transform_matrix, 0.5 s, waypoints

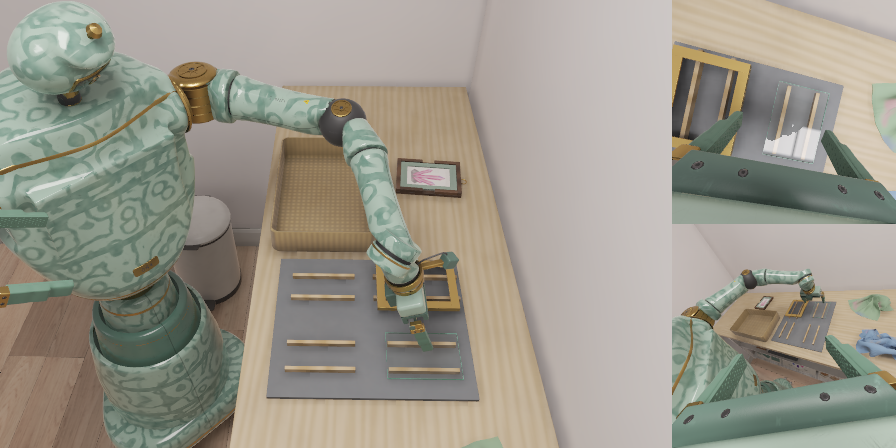R 390 -181 475, 13 85 -51, 97 -22 -13, 110. L 654 312 104, 24 24 -94, 71 -70 1, 110. Base. Camera 994 -254 1028, -50 48 -72, 70 72 0
right matrix: 0.227 0.966 0.125 0.390 0.473 -0.222 0.853 -0.181 0.851 -0.135 -0.507 0.475; gripper: 0.110
left matrix: 0.657 0.715 0.241 0.654 0.674 -0.700 0.238 0.312 0.339 0.006 -0.941 0.104; gripper: 0.110
base: 0.000 0.000 0.000

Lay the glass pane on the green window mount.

right matrix: 0.227 0.966 0.124 0.390 0.471 -0.220 0.854 -0.181 0.853 -0.135 -0.505 0.475
left matrix: 0.656 0.713 0.246 0.673 0.673 -0.701 0.237 0.286 0.342 0.010 -0.940 0.097; gripper: 0.109
